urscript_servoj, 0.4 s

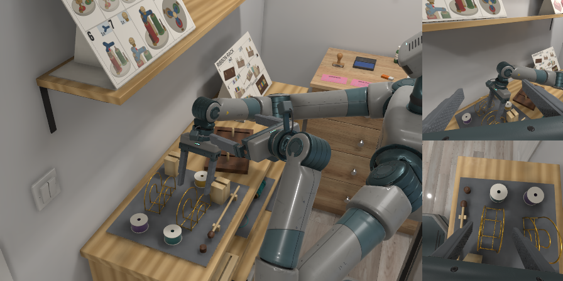R joints 73 -3 -61 74 -110 93 -18, 645 180 956, 2 34 -94, 100 -7 0, 86. L joints 51 61 11 144 -90 85 38, 468 282 1288, 78 -53 -32, -54 -84 7, 128. Torso joints 686. Base. Camera 159 1148 1894, 33 -75 -57, -91 -40 0
servoj([1.2741, -0.0469, -1.0704, 1.2858, -1.9214, 1.6176, -0.3077]) # right
rq_move(83) # right
servoj([0.8970, 1.0653, 0.1935, 2.5092, -1.5688, 1.4787, 0.6577]) # left
rq_move(0) # left
set_torso([0.686])
set_base([0.000, 0.000, 0.0000])

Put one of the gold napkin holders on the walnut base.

servoj([1.2153, -0.0542, -1.1129, 1.2565, -1.9626, 1.5478, -0.3340]) # right
set_base([0.000, 0.000, -0.0002])
